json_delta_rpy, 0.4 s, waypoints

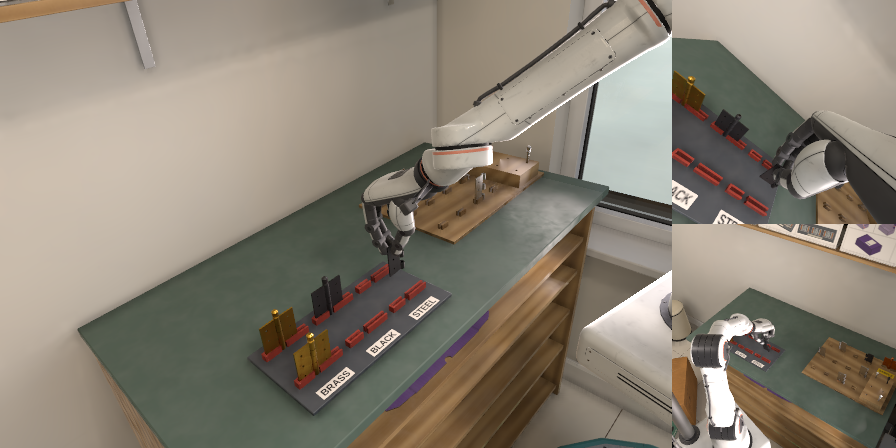R 505 327 134, 11 -7 -99, 97 24 9, 0, tips 21 56 176, 33 76 178, 9 75 177, -14 60 80, -31 59 72. Base. Camera -154 782 671, 76 -39 -51, -51 -85 -11

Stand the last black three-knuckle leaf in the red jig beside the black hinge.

{"arm": {"position": {"x": -50.4, "y": 109.0, "z": -4.2}, "rotation": {"roll": -0.7, "pitch": 0.0, "yaw": 0.2}, "thumb": {"thumb_x": 2.0, "thumb_y": 16.7, "thumb_z": -6.2}, "index": {"index_x": -1.9, "index_y": -8.8, "index_z": -3.3}, "middle": {"middle_x": -0.7, "middle_y": -8.3, "middle_z": -4.1}, "ring": {"ring_x": -0.3, "ring_y": 0.3, "ring_z": -0.2}, "little": {"little_x": 0.8, "little_y": -0.5, "little_z": 0.6}}, "base": {"forward": -0.3, "left": 0.2, "turn_left": 0.0}}
